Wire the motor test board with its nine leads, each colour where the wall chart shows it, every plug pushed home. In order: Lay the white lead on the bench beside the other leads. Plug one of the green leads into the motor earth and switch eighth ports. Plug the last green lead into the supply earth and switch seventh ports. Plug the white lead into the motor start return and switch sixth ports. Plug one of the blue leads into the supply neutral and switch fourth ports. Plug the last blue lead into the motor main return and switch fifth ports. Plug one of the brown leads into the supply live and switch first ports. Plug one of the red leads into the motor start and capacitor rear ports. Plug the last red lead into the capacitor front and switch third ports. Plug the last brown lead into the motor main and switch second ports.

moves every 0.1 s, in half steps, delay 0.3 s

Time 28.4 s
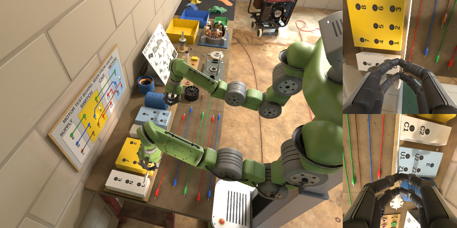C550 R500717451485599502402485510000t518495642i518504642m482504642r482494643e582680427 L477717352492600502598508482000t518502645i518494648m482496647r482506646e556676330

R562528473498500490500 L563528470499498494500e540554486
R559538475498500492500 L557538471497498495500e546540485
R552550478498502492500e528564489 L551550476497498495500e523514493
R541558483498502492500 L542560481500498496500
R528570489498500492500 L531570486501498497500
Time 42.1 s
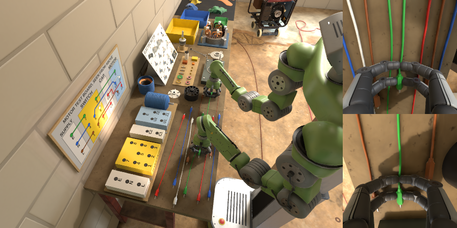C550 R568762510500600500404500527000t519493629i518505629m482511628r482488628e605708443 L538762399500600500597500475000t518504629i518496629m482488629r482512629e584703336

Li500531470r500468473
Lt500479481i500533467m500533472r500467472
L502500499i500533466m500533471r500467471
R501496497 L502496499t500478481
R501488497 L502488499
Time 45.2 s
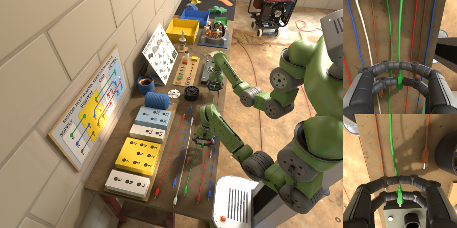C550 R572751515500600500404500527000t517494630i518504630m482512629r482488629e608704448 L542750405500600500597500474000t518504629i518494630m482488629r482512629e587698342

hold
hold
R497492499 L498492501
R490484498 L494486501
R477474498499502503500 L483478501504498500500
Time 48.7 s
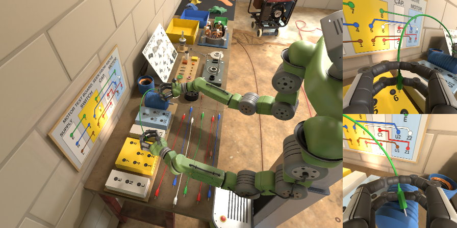C550 R475725475403524504501490599000t517494631i518504630m482506626r482495625e602705431 L459724399430506571571499571000t518504629i518494630m482488629r482512629e576719331

R474502459497516512500t501518486i500473479m500481486r500519487 L464510508502498504500
R474504463498516510500t501515489i500477484m500485490r500515491 L470510512
R473504466498516510500t501514490i500479485m500487491r500512492 L472510515
R471506467499516512500r500513492e464478490 L476510515
R470508468499516512500e454472491 L480508514
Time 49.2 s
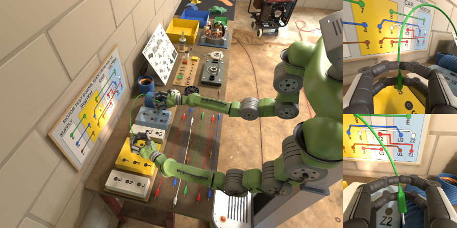C550 R467726463403513519518494598000t517494631i518504631m482505628r482495627e600705426 L447727399428500570570500572000t518504629i518494630m482488629r482512629e565718334

R465506472499516512500t501516488i500477483m500485490r500515490 L484506512
R465510481498518510500t501515489i500479485m500486491r500513492 L488502512
R469508490498516510500e447504491 L494500507e489492505
R475506498499512507500e460516494 Le493490503
R484504503
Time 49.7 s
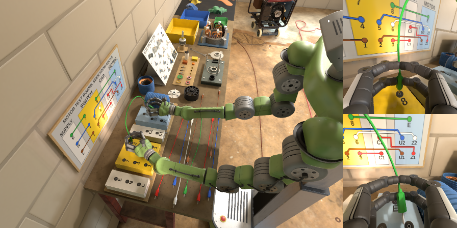C550 R457729455407503535535498594000t517493632i518504631m482505628r482495627e587699424 L440730403428500569569500572000t518504629i518494630m482488629r482512629e558715337

R493500503
hold
hold
L502498499
hold
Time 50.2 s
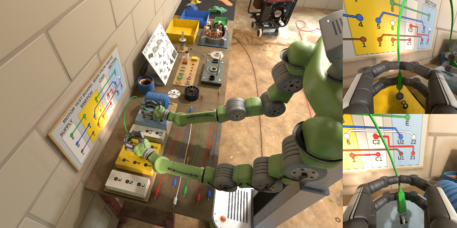C550 R452730455408500540540500592000t517493632i518504631m482505628r482495628e582701423 L440730404428500569569500572000t518504629i518494630m482488629r482512629e557714337

hold
hold
R503496501 L503496501
L504496503
hold
hold
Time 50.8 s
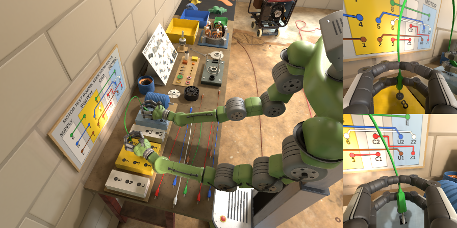C550 R452730455408500540540500592000t517493632i518504631m482505628r482495628e582701423 L440730404428500569569500572000t518504629i518494631m482488629r482512629e557714337

hold
R506498499502498499500 L503498496
R510498498501494497500 L505498496498500501500
R509496496500486496500 L508498494
R511496495501482493500 L510496493
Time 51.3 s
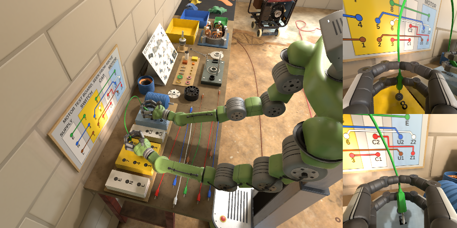C550 R453730456408501540540499592000t517493632i518504631m482505628r482495628e582701423 L440730404428500569569500572000t518504629i518494631m482488629r482512629e557714337

R511494495502480490500 L514494487
R512494497502478490500 L517490479
R511494495502478490500 L518492472
R513496494502478490500 L518490467
R515494493502478490500 L517488457
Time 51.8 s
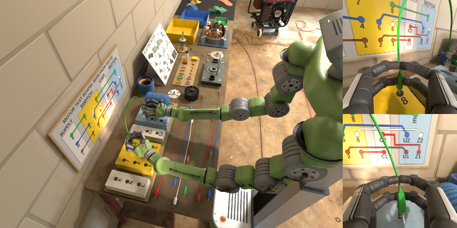C550 R455730454403508522522496597000t517493632i518504631m482505628r482495628e589705425 L443729400428500569569501572000t518504629i518494631m482488629r482512629e561715335

R518490492504476489500 L518486448
R524486489504474489500 L516486440
R527486487504474489500t501516487i500477482m500484489r500515490 L514488436m500534470
R527488487504474489500t501519485i500474478m500481486r500518487 L509488434499500498500
R526486490504472489500t501521482i500471474m500478482r500521483 L506490438498502496500
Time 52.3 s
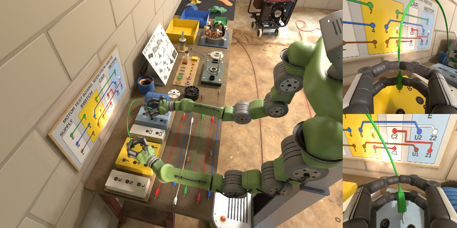C550 R459728452401517503502492600000t517493632i518504631m482505628r482495628e595714428 L446727388428501569569501572000t518504629i518494631m482488629r482512629e567718330

R524488491503472488500t501523480i500468470m500475479r500524480 L502490442496502495500r500466470
R523488492505472487500t501525477i500466465m500473475r500527476 L498492448492504493500
R521488493506470489500t501527475i500464462m500471472r500529473 L497492455488506488500
R520490495506468489500 L497492460483508483500
R517488499507468488500 L497494464480510481500e469480486
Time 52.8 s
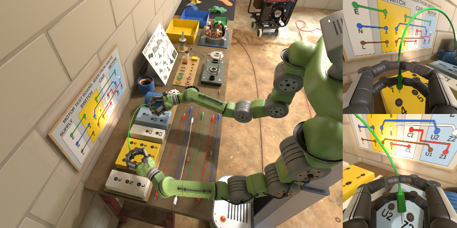C550 R466726448406528480476489596000t517494632i518505631m482505628r482495627e596713431 L447725371429506571571500571000t518504629i518494631m482488629r482512629e569717324

R515490500507468488500t501526474i500463461m500470472 L496496467476512478500e458474486
R514492502508466485500 L495496469476516476500e449466486
R513496505511462486500 L495494469473518475500
R511506504513462485500m500470471r500530472 L496498467471520476500
R509512500515460484500 L496496469470522479500
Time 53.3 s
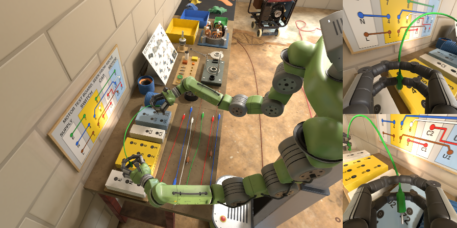C550 R471724447422542453444488582000t518494632i518505631m482505628r482495628e588707438 L446724361443535574579499561000t518504629i518494631m482488629r482512629e560710320

R506516499517458485500 L496498467467526480500
R506518499523458487500 L497496464463530482500
R507520497527458487500 L498496463461534483500
R507520497533460487500 L501496464458536486500
R506520495542468487500 L503498468456536492500
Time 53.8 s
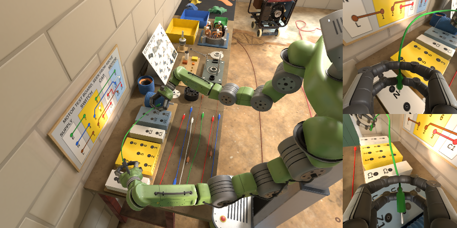C550 R473728447447557437418486556000t518494632i518505631m482505628r482495628e573694448 L445725353466563570590499544000t518504629i518494631m482488629r482512629e542695317

R506518493547478487500 L504500471456536496500
R504516494549492486500t501527474 L508502474458534500500
R503518496549502486500 L508504479459532502500
R503522496548508484500 L509512481459530502500
R501524497545510479500 L508520485459530502500
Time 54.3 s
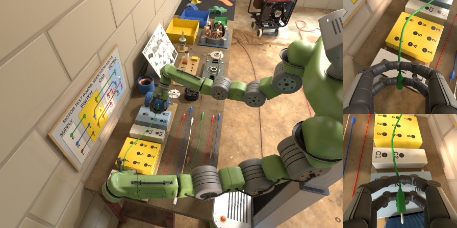C550 R474735446471584455405483527000t518494632i518505631m482505628r482495628e564686445 L445726343491588546599504511000t519504629i518494631m482488629r482512629e528677319

R499528498542508472500e455478466 L510538489458528500500e491492519
R500530500537502470500 L509554491457526498500
R503526501526498475500 L506562495466518498500
R503520501516496482500 L505558497478510499500
R504514500 L507540497489506501500
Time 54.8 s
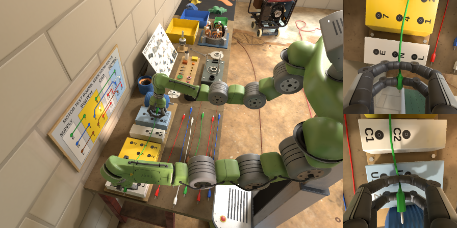C550 R474743447491599493404493527000t518494632i518505631m482505628r482495628e556683434 L447736338500599511598502481000t519504629i518494631m482488629r482512629e525675327

R506504499 L506518499
R508500498t500524478i500465467m500473476r500527477
Rt500521482i500468473m500477481r500523482
Rt501518485i500472479m500481486r500519487 L504498500
Rt501515488i500477484m500485490r500514491
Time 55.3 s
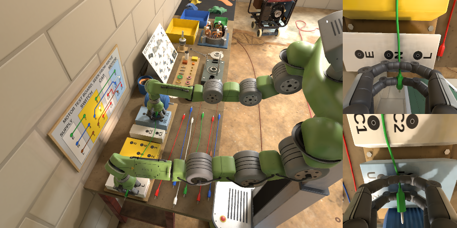C550 R474746447500600500403500525000t518494632i518505631m482505628r482495628e551679433 L447745337500600500597500475000t519504629i518494631m482488629r482512629e524677330

Rt501518486i500474480m500482487r500518488
Rt501520483i500471476m500479483r500521484
Rt501523480i500468471m500476479r500524480
Rt501525477i500466467m500473475r500526476 L505498502
Rt501526475i500464463m500471472r500529473
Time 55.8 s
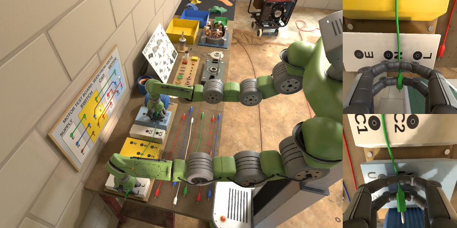C550 R474746447499600500403500525000t518494633i518505632m482505629r482495628e551679433 L447746337500600500597500475000t519504629i518494631m482488629r482512629e524677330

Rt500527473i500463460m500470470r500530471
Ri500463461
hold
Rt501526476i500464464m500471472r500528473
Rt501515486i500477480m500482485r500517486
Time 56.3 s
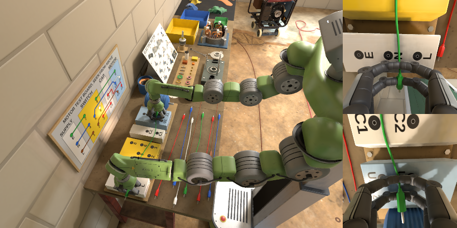C550 R474746447500600500403500525000t518494632i518505631m482505629r482495628e551679433 L447746337500600500597500475000t519504629i518494631m482488629r482512629e525678330

Rt501497496i500500495m500502498r500498498
Rt500488499i500513499m500513502r500487502
Rt500488499i500516500r500487503
Rt500490501i500514502
Rt500496500i500505501
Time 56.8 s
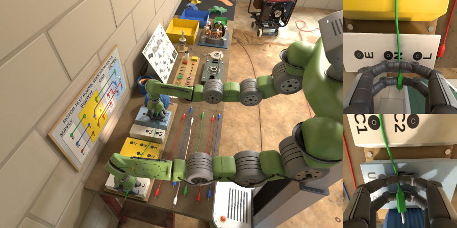C550 R474747447500600500403500525002t519489630i518507629m482509628r482492628e551679433 L447746337500600500597500475000t519504629i518494631m482488629r482512629e525678330

Rt500501500
Rm500501500
Rt500501500
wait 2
R504494500
R504488500
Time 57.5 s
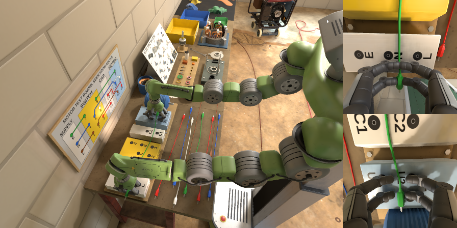C550 R474747447500600500403500525021t518482630i518519631m482518630r482482630e551679433 L447746337500600500597500475000t519504629i518494631m482488629r482512629e525678330

R504480500
R504474500
R504472500
R506474499
R506478499
R504488500
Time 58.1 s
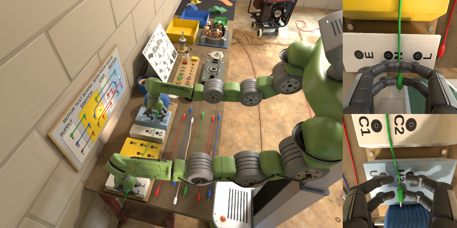C550 R474742448499600500403499525021t518481630i518519631m482518630r482482630e551677433 L447746337500600500597500475000t519504629i518494631m482488629r482512629e525678330

hold
hold
hold
hold
hold
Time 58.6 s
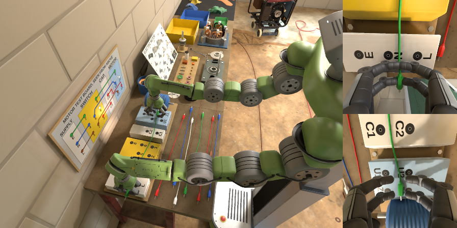C550 R474739447500600500403500525021t518481630i518519631m482518630r482482630e551676433 L447746337500600500597500475000t519504629i518494631m482488629r482512629e525678330

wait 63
R504502500t500505500i500495500m500496500r500504500
R504506503t500506497i500490496m500491496r500509496
R504516503500498500500t500501500i500498500m500498500r500502500
R504524503t500502499i500494498m500494498r500506498
R504528500t500510495i500485491m500485491r500515491
R503524501t500500501i500499500m500499500r500501500
R504518500500500500500t500497503i500506504m500506504r500494504
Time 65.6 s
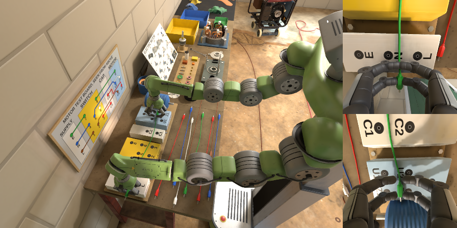C550 R474742448500600500403500524012t518485629i518513629m482513629r482487629e551677433 L447746337500600500597500475000t519504629i518494631m482488629r482512629e525678330

R506518499r500492506
Rt500504501i500498502m500501505r500499505
Rt500506500i500496501r500495505
Rt500506500i500495500m500500505
Rt500505500i500495500m500500504
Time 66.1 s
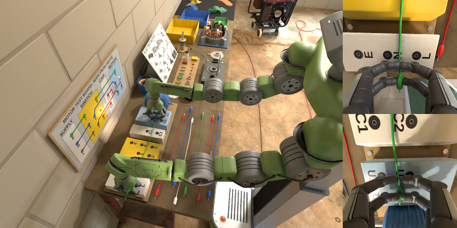C550 R474745448499600501403499524008t518488631i518512630m482508626r482491626e550677433 L448745337500600501597500475000t519504629i518494631m482488629r482512629e524677330

Rt500504500i500495500m500499504r500496504
Rt500505500i500495500r500496504
Rt500501499i500494499m500499504r500496504
Ri500498498m500499504r500496504
hold
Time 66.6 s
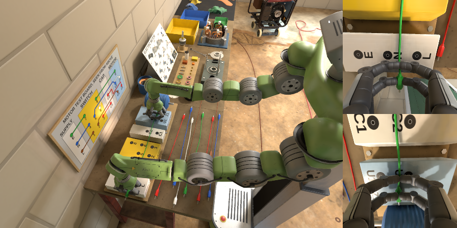C550 R473745448499600501403499524000t518493633i518506633m482504627r482489627e550677433 L447746337500600501597500475000t519504629i518494631m482488629r482512629e524677330

Rm500499504r500496504
Rt500505496i500492495m500499501r500501501
R513516499t500503497i500494496m500501501r500500502
R513508499t500498498i500501498m500507503r500497503
R511502499t500491499i500509499m500513504r500493504
R508498498t500489500i500512500m500514504r500492504
R506496499m500514504r500492504
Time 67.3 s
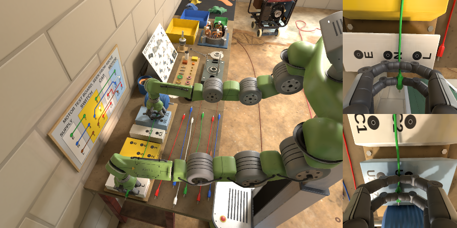C550 R474745448500600501403500524000t518492631i518506631m482504626r482489626e550677433 L447746337500600500597500475000t519504629i518494631m482488629r482512629e524677330

Rm500511504r500497501
R504498500500500500500
Ri500501500m500500501
Rm500497499
R506498499
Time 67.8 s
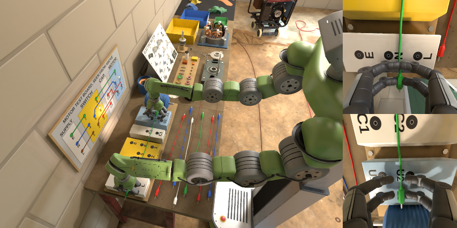C550 R474745448500600500403500524021t518481631i518518631m482521631r482481630e550677433 L447746337500600500597500475000t519504629i518494631m482488629r482512629e525678330

hold
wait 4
R506498499
hold
hold
hold
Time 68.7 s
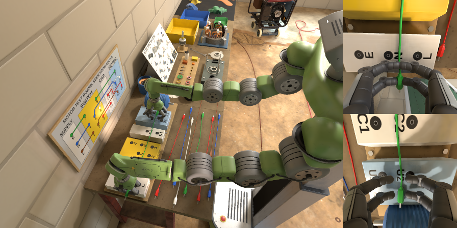C550 R474744448500600500403500524021t518481631i518518631m482519631r482481630e551677433 L447746337500600500597500475000t519504629i518494631m482488629r482512629e525678330

R504502503500506500500
R503506505500512500500
R503506505500510500500
R504506505
R504502505
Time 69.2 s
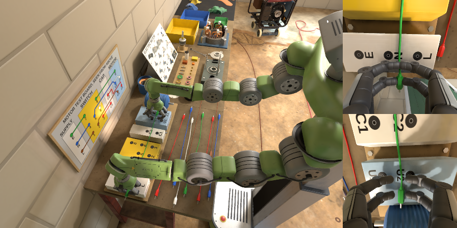C550 R474745449500600500404500528021t518481631i518518631m482519631r482481630e550677433 L447746337500600500597500475000t519504629i518494631m482488629r482512629e525678330

R505500502
hold
Rt500503500i500497500m500497500r500503500
Rt500503498i500496498m500496498r500504498
Rt500511494i500483491m500484491r500516491
Rt500503500i500498500m500498500r500503500
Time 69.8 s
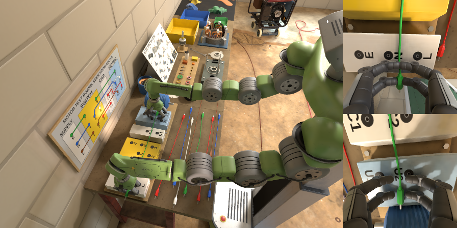C550 R474746449501600500404500530021t518481631i518518631m482519631r482481630e550677434 L447746337500600500597500475000t519504629i518494631m482488629r482512629e525678330

Rt500504499i500493497m500492497r500507497
Rt500503500i500495499m500490497r500509497
Rt500498502i500505503m500502502r500498502
Rt500496503m500503503r500498503
Ri500508503
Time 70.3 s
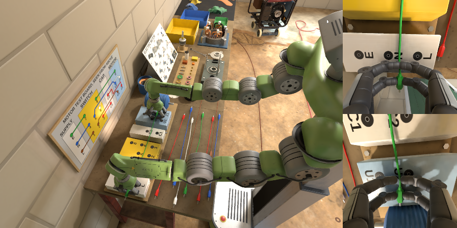C550 R474746449500600500404500530003t518489628i518508627m482512629r482487628e550677434 L447746337500600500597500475000t519504629i518494631m482488629r482512629e525678330

R504502500i500503502
R504504500i500501501
R504504500
R506506499
R506508499
